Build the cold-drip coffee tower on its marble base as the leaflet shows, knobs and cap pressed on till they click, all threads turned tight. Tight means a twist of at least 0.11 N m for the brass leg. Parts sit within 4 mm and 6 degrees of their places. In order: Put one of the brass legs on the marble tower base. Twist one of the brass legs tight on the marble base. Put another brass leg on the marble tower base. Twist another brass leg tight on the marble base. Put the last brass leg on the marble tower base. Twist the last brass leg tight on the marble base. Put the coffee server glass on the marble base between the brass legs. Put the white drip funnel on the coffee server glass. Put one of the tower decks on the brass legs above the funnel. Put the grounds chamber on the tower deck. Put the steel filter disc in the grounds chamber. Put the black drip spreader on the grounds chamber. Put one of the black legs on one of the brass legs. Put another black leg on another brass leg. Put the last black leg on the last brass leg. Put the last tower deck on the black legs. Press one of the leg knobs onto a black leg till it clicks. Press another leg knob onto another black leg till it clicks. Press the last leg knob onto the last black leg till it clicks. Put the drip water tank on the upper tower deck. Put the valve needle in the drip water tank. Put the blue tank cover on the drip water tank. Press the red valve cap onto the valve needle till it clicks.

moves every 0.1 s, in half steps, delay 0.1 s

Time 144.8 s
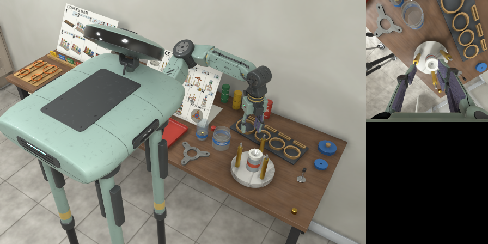C541 R574754534501600499596499528045e510709593

R406486585499504502500e387522547
R401506587499504502500e382538545
R403516588501504503500e380546538
R403522588501504503500e368534523
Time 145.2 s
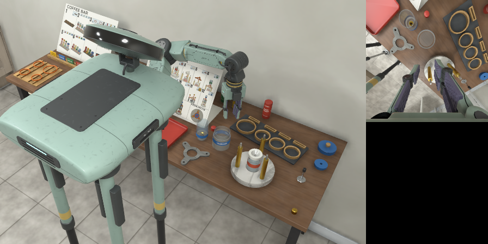C541 R551753554501600499597499525034e480715605

R401524587501504503500e355522506
R401524589501506503500e349506485
R403524588e351506471
R401524587499504502500e356508458
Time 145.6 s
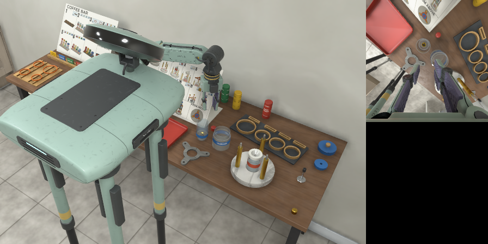C541 R533757570501600499598499522034e456718605

R404522586500506500500e366506447
R404522586502506501500e379508440
R401524587501506503500e392502432
R404524586e410508436
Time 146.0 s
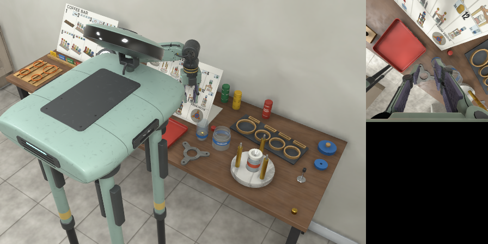C541 R510763591501600499598499518034e421721590

R404522586502504501500e421502433
R404522586502506501500e433514442
R404522584502506501500e446516448
R403522588501506503500e456500449
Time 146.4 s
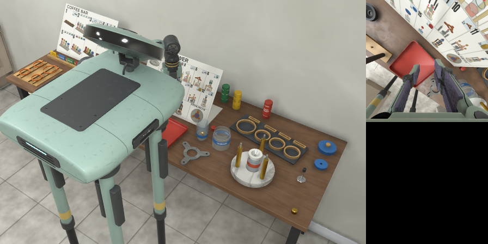C541 R492767607501600499599499514034e409723580

R403522588501504503500e468504462
R406522585502504501500e475520475
R403524588502506501500e480526483
R406522586502506501500e488524492
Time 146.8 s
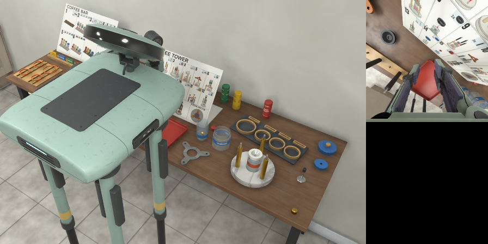C541 R468772628501600499599499510034e400727571

R403522588502504501500e492524497
R405524588502504501500e500518506
R406524586501504503500e504520512
R407526587501504503500e512516521
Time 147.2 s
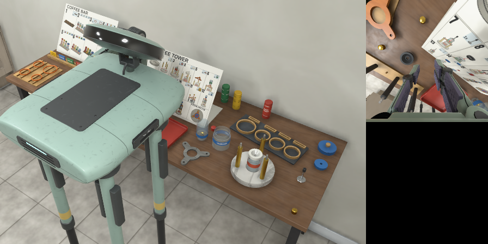C541 R450776644501600499600499507034e399730571

R410530586502504501500e515518524
R411536584504504501500e520518530
R416546580504504501500e523522533
R426554570
